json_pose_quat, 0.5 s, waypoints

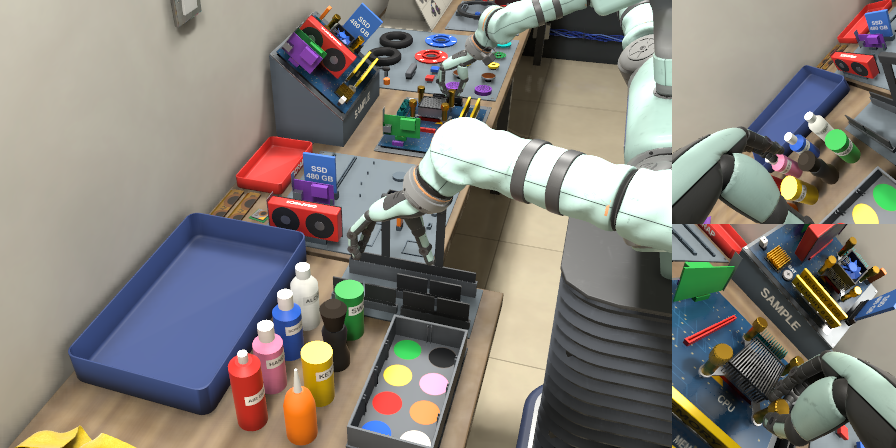R 524 -461 61, -1 0 -100, 100 -5 -1, 10, tips 12 28 104, 20 49 105, 5 52 105. L 425 407 234, -6 0 -100, -100 -1 6, 81, tips 13 10 103, 18 -89 104, 3 -90 105. Base. Camera 216 1151 841, 30 -76 -58, -94 -34 -4
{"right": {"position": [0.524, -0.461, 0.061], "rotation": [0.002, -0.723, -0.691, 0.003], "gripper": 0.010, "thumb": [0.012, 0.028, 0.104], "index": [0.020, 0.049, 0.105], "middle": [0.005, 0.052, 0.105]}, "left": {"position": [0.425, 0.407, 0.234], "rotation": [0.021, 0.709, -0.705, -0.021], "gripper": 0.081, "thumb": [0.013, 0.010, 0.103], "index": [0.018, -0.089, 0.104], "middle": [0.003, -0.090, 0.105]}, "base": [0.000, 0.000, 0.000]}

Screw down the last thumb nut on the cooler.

{"right": {"position": [0.527, -0.463, 0.062], "rotation": [0.001, -0.970, -0.242, 0.003], "gripper": 0.000, "thumb": [0.014, 0.040, 0.099], "index": [0.018, 0.043, 0.103], "middle": [0.004, 0.045, 0.102]}, "left": {"position": [0.424, 0.407, 0.234]}}
